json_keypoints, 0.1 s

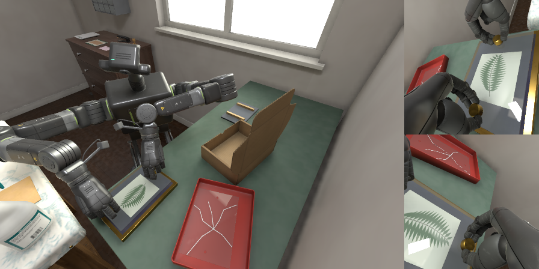R 569 -200 33, -1 0 -100, 90 43 -1, 17, tips 15 31 124, 24 62 125, 6 63 125, -10 40 61, -21 40 56. L 482 -46 32, -1 1 -100, -97 26 1, 17, tips 15 -30 124, 24 -62 125, 6 -62 125, -10 -40 63, -21 -39 57. Base. Camera 934 -32 605, -67 28 -68, 40 92 -1
{"right": {"points": [569.7, -199.4, 153.3, 552.4, -207.7, 33.4, 585.5, -191.7, 33.2], "thumb": [14.9, 30.8, 123.8], "index": [23.7, 62.1, 125.2], "middle": [6.4, 62.9, 125.1], "ring": [-9.8, 40.3, 61.3], "little": [-21.0, 40.1, 55.6]}, "left": {"points": [483.4, -47.2, 152.3, 464.5, -41.7, 32.5, 500.2, -51.1, 32.1], "thumb": [14.9, -30.2, 124.5], "index": [24.3, -62.0, 125.5], "middle": [6.5, -62.2, 124.8], "ring": [-9.8, -40.1, 62.8], "little": [-20.7, -39.0, 56.6]}, "base": [0.0, 0.0, 0.000]}

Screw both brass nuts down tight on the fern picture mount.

{"right": {"points": [570.0, -199.9, 153.9, 558.0, -199.7, 34.0, 580.1, -199.9, 33.9], "thumb": [16.8, 45.6, 119.3], "index": [22.9, 54.6, 123.2], "middle": [6.3, 55.2, 122.2], "ring": [-9.8, 40.3, 59.1], "little": [-20.9, 40.0, 54.2]}, "left": {"points": [483.2, -46.6, 152.3, 474.4, -39.8, 32.3, 490.5, -53.7, 32.3], "thumb": [16.0, -48.1, 118.4], "index": [22.9, -53.2, 122.5], "middle": [5.4, -55.3, 121.9], "ring": [-9.8, -40.2, 59.8], "little": [-20.1, -40.0, 54.4]}, "base": [0.0, -0.1, 0.000]}
